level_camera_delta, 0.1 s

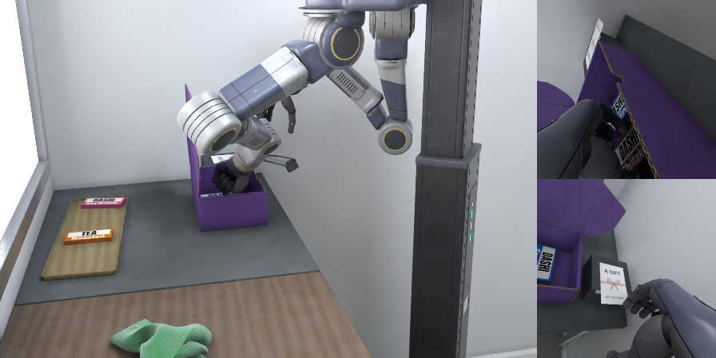R 11 445 1789, 0 100 1, -94 0 35, 60, tips 15 9 125, 21 84 126, 4 85 125, -12 85 122, -27 87 109. L -126 579 1563, -45 89 -9, 19 -1 -98, 33, tips 14 -14 124, 15 -79 126, 6 -45 62, -10 -42 56, -22 -42 51. Base. Camera 610, -1 31 95, 100 3 0

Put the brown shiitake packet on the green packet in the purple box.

R500500500500500500501t500500500i500499500m500499500r500500500l499500500 L500475501500500500505t500504500i500496500m500500500r500500500l500500500 B500500500
